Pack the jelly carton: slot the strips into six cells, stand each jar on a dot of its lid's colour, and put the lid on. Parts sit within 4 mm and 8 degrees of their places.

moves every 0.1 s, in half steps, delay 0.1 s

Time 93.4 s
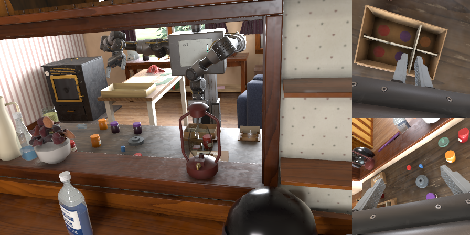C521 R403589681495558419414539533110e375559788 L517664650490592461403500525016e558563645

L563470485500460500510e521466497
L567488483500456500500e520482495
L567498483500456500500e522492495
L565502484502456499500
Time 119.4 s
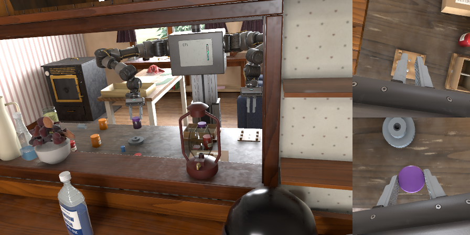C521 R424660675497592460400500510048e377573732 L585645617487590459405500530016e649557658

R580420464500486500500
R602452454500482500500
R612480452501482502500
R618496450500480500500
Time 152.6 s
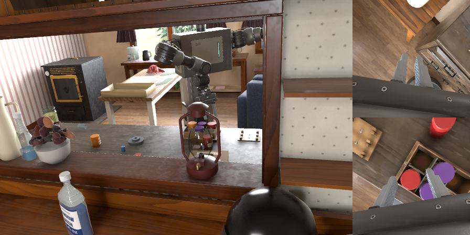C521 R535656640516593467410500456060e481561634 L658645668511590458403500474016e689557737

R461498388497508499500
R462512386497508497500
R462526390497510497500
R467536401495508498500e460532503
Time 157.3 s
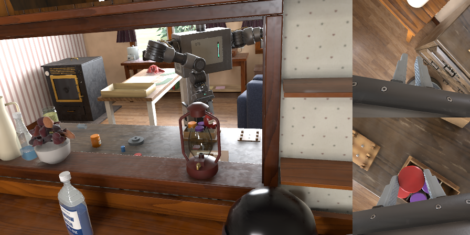C521 R531651631518592464411499454049e470557635 L658645668511590458403500474016e689557737

R500546500
R499542503
R499544503
R500546500
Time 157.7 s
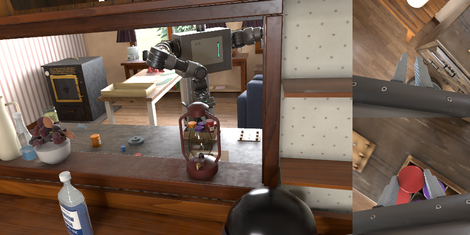C521 R532661631518592464411500454049e471566634 L658645668511590458403500474016e689557737

R500546500
R498534501e502524499
R498520501e499514498
Re500504500
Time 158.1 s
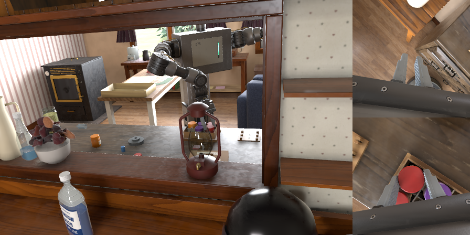C521 R532670631518592464411500454049e471573634 L658645668511590458403500474016e689557737

hold
hold
hold
hold
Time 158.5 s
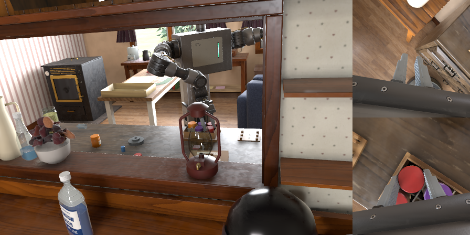C521 R531670631518592464411499454049e471574634 L658645668511590458403500474016e689557737

R500500500500500500510
R500500500500500500509
hold
hold
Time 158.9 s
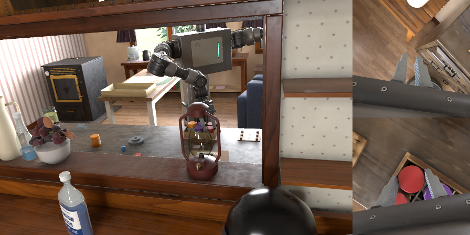C521 R532670631518592464411499454057e471574634 L658645668511590458403500474016e689557737

hold
hold
R501484502
R501458502
R490426502500502500500
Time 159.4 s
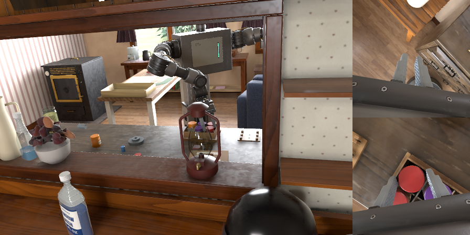C521 R532669631518592464411500454058e471573634 L658645668511590458403500474016e689557737

R470408502500508500500e475418507
R438414504500516500500e453422512
R404444506500522500500e429446517
R379478508500528500518e411476520
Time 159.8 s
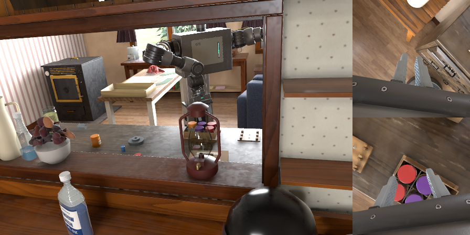C521 R525653631516591463408500460058e467560635 L658645668511590458403500474016e689557737

R371496510500530500500
R371504510502532499500
R372504509502532499500
R372504509501532502500
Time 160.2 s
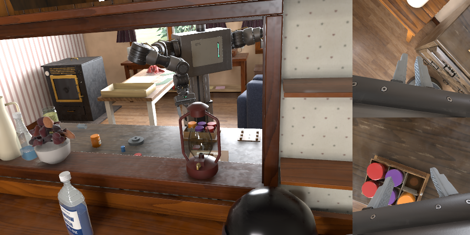C521 R500652633509592461402501479076e448558640 L658645668511590458403500474016e689557737

R371504512501532502500e391508555
R369504511501532502500e389512565
R369506511500532500500e381516582
R371506510500530500500
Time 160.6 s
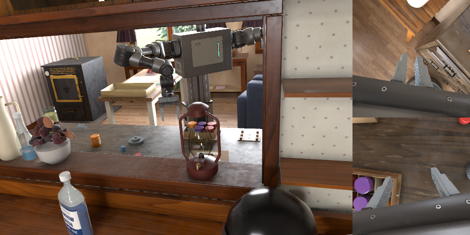C521 R476652635500592460400500500076e425560650 L658645668511590458403500474016e689557737

R371506512500530500500
R373502511500532500500
R373502511501532502500
R373504511499532503500
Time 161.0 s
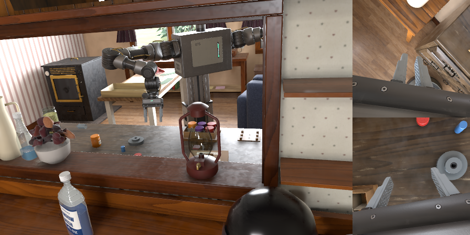C521 R451654637493592461402501521076e403565670 L658645668511590458403500474016e689557737

R371504512499530503500
R371504512500532500500
R371504512500532500500e460534606
R371504512500532500500e470518595
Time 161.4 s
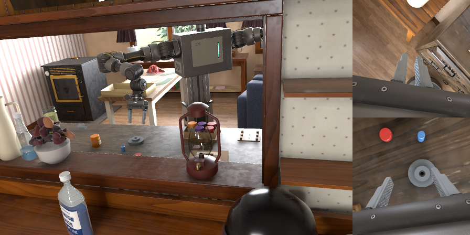C521 R427654639485592464408501540076e390574693 L658645668511590458403500474016e689557737

R370504514501532502500e476506583
R373502511498532501500e484502573
R371502512499532503500e487504563
R371504512498530501500e493508553
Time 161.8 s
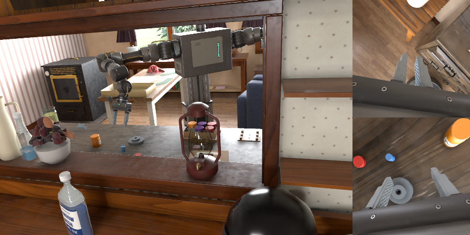C521 R402655641477592468419501559076e385577710 L658645668511590458403500474016e689557737

R372504513500530500500e494508544
R374510513500530500500e499508527
R380516512501530502500
R404532510501524502500
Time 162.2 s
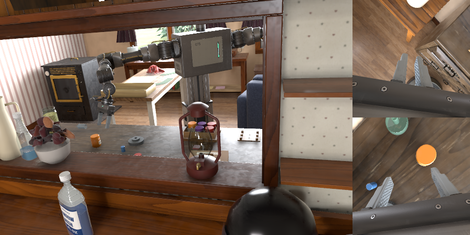C521 R377656643472592473432500573076e384578719 L658645668511590458403500474016e689557737

R439544505499516503500
R474542501
R493526499
hold
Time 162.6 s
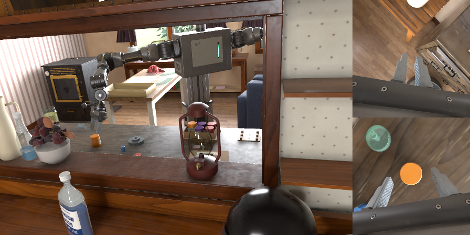C521 R366664644468592476440500580076e384578718 L658645668511590458403500474016e689557737

R503500501500500500500
hold
hold
R498504496503500497500
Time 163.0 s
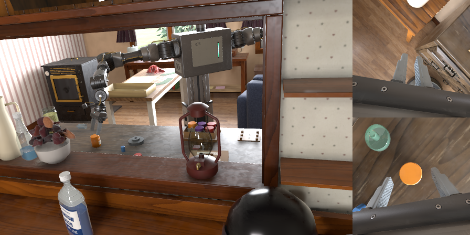C521 R367664644468592476440500580076e384578718 L658645668511590458403500474016e689557737

R495510494507500490500
R494518492508500488500
R494526492507500490500
R496528495
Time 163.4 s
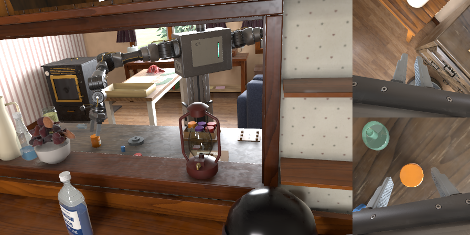C521 R366667643474594480440500580076e384578714 L658645668511590458403500474016e689557737

R497528499
R501518502
R501506502500500500500
hold
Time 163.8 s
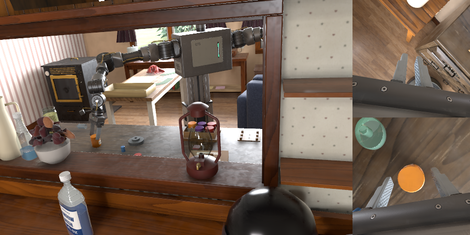C521 R365671643475595481440500580076e385577711 L658645668511590458403500474016e689557737

R500500500500500500460
hold
R500500500
hold
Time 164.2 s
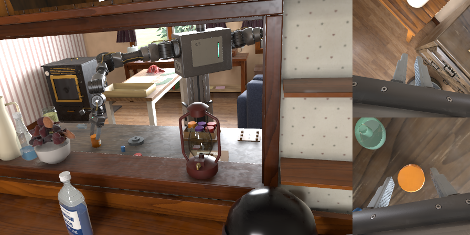C521 R365671643475595481440500580065e385577711 L658645668511590458403500474016e689557737

hold
hold
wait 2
R500472500e499508512
R502440499
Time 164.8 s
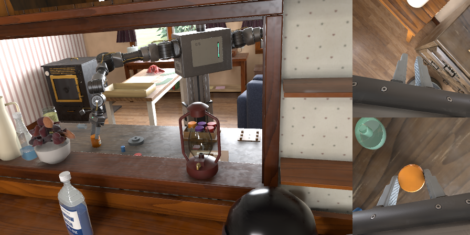C521 R365671643475595481440500580048e385577711 L658645668511590458403500474016e689557737

R505404498
R514388502500496500500e496478515
R538394501500490500500e495466513
R568414500500482500500e497460508
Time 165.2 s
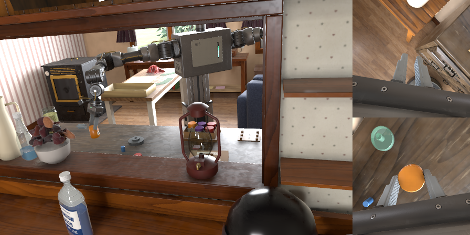C521 R367654643475595480438500579048e384577715 L657645668511590458403500474016e689557737

R599450497500474500500e500460500 Le500496500
R618478495500468500500e503460492
R628500497502466499500e504464480
R630502497502464499500e506472469
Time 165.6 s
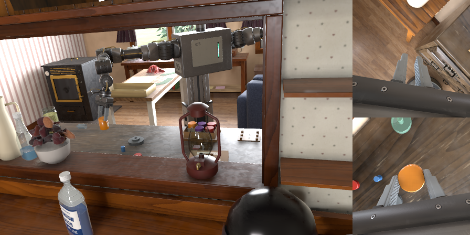C521 R385645642478595476426500567048e384569716 L658645668511590458403500474016e689556737

R632502496501464497500e507488462
R632502496499464498500
R632504496499464498500
R632502496500462500500
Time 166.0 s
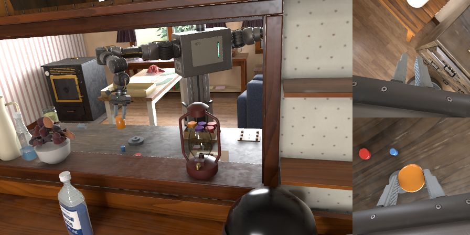C521 R410645642485595472413500548048e385566709 L658645668511590458403500474016e689556737

R633502498502460499500
R624502497500464500500
R598502498500472500500
R568500500499480498500
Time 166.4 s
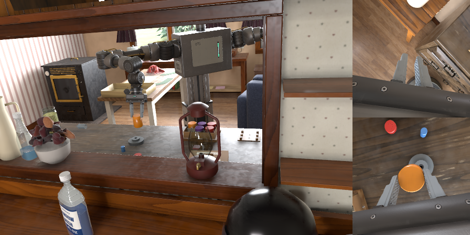C521 R434646641492595469403500526048e389570695 L658645668511590458403500474016e689556737

R547500501501486497500
R542500501500488500500e516500467 Le498500501
R541500499500488500500e519496463 Le498500501
R548498498500486500500e521492458
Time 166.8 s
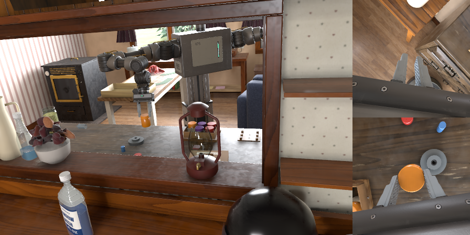C521 R443646641495595469401500516048e392573687 L657645668511590458403500474016e689556737

R575500501500476500500e538492437
R606500503500468500500e559480408 Le500500500
R626500503500462500500e582468389
R630500506500462500500e597452389
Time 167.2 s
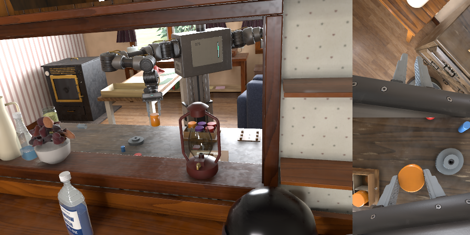C521 R462647641501595468400500496048e404569669 L657645668511590458403500474016e689556737

R632500507500460500500e609436392
R627500509500460500500e625424402
R628498513502460499500e632438413
R621502516500462500500e625468427
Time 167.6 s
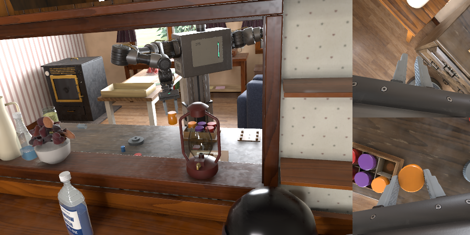C521 R484647643508595469404500474048e421559654 L658645668511590458403500474016e689556737

R602500513501468497500e602488450
R577500510499476498500
R542500505
hold
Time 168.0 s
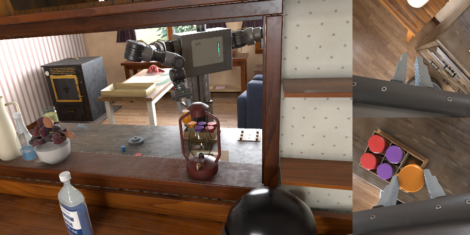C521 R502647645514595472410500456048e441554643 L658645668511590458403500474016e689556737

R501498502
hold
R500498500500498500500
hold
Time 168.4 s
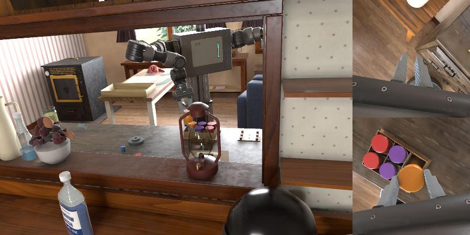C521 R503647645515595472411500455048e443554642 L657645668511590458403500474016e689556737

hold
hold
R502510484
R506522469
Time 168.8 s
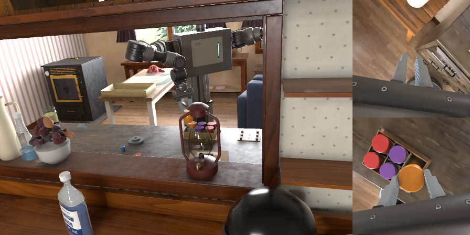C521 R503647645515595472411500454048e443555642 L658645668511590458403500474016e689556737

R506540469
R503552481500502500500
R500552496
R500546500
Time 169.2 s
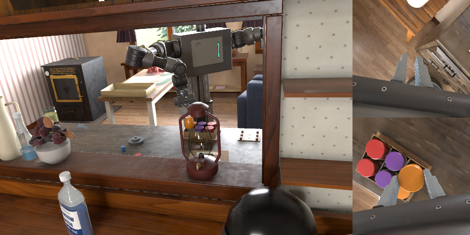C521 R504656640514595472411500455048e442561641 L658645668511590458403500474016e689556737

R501542502
R498544501e501532497
R499546503
R500546500
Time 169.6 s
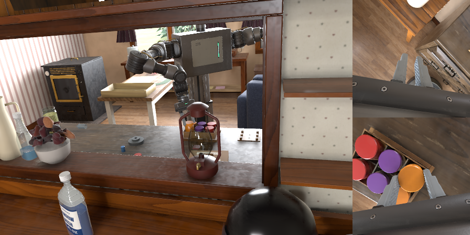C521 R504664640514595472411500455048e443569640 L658645668511590458403500474016e689556737

R500534500
R500520500
hold
hold
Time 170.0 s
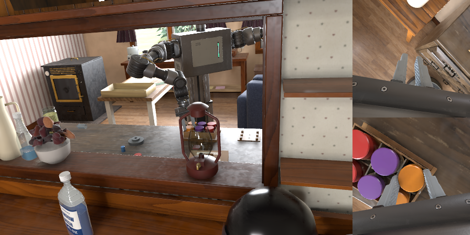C521 R504670640514595472411500455048e443574640 L658645668511590458403500474016e689556737

hold
hold
R500502500500500500510
hold
hold
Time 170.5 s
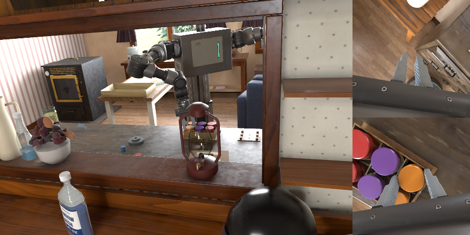C521 R504670640514595472411500455057e443574640 L658645668511590458403500474016e689556737

hold
R500484500
R498460501
R501430493500496500500
R505410478500492500500
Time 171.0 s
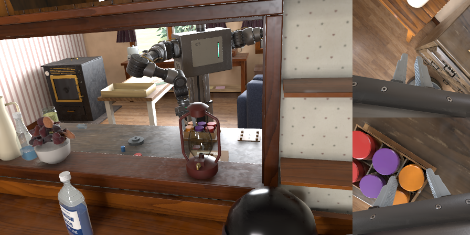C521 R504668640514595472411500455058e443572640 L658645668511590458403500474016e689556737

R513416450499482498474e474436516
R519446419498472496500
R521478394498464496500
R523498385498462496500
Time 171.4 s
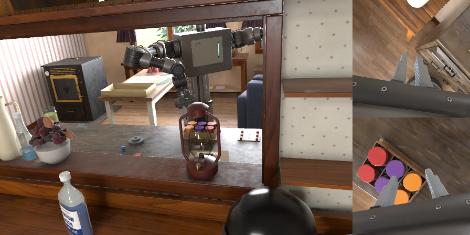C521 R506653632518594473416501446047e438561643 L658645668511590458403500474016e689556737

R524508382496460495500
R525510384496460495500e517514490
R525510384496460495500e530512484
R525508386496460495500e547508479 Le500504500
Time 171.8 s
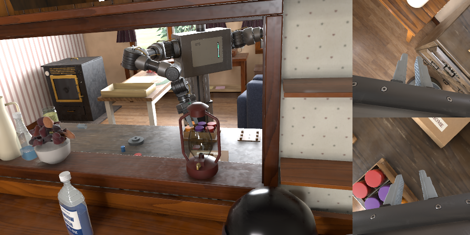C521 R510654610527594478433502426032e438564643 L658645668511590458403500474016e689556737

R525510386496460495500e559510476
R525512384496460495500
R524510386496460495500
R523512389496462495500
